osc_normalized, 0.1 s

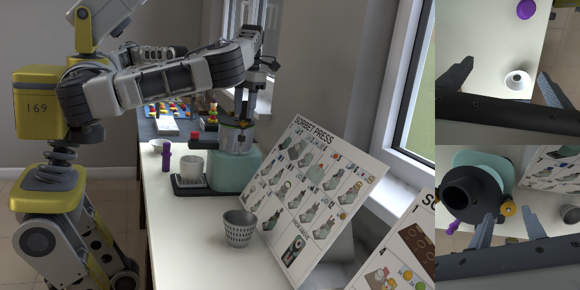R 463 -11 257, 0 0 -100, 39 -92 0, 46. L 300 267 171, 0 0 -100, -98 19 0, 106. Base. Camera 142 -1063 497, 22 93 -30, 97 -21 8

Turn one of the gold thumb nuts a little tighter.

[0.000, 0.000, 0.000, 0.000, 0.000, 0.000, 0.16, -0.038, 0.085, -0.070, -0.001, 0.008, 0.175, -0.93, 0.000, 0.000, 0.000]
